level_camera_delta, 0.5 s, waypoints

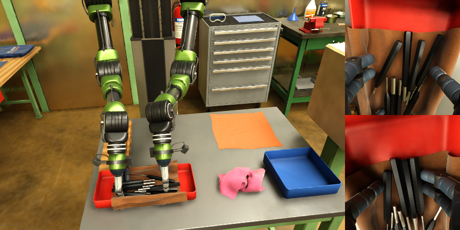R -201 688 618, 0 100 0, -4 0 100, 53, tips 0 -35 145, 12 34 147, -12 36 147. L -52 661 630, 0 100 1, 9 1 -100, 80, tips 0 49 146, 12 -48 147, -12 -48 147. Base. Camera 1560, -2 54 84, 100 4 0

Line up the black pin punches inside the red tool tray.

R486500500500500500485t500505500i500496500m500494499 L500501500501500500501t500500500i500499500 B500500500
